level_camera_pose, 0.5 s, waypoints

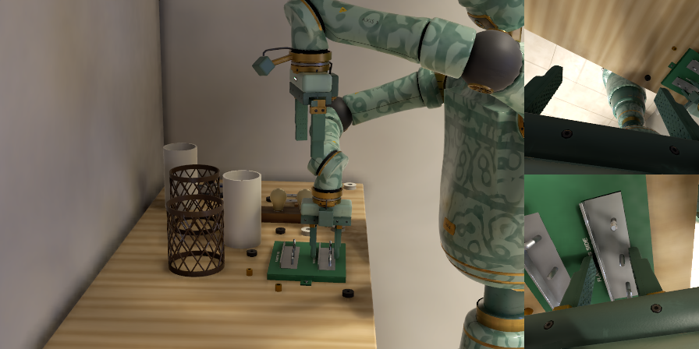R 142 662 1660, -1 100 1, 99 1 -10, 41. L 79 313 1286, 0 100 0, -16 0 99, 110. Base. Camera 1593, 0 28 96, 100 0 0
R536666665499600501599501490041 L520578571500600500484500599110 B500500500

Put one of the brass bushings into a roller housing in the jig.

R535659665499600501599501490040
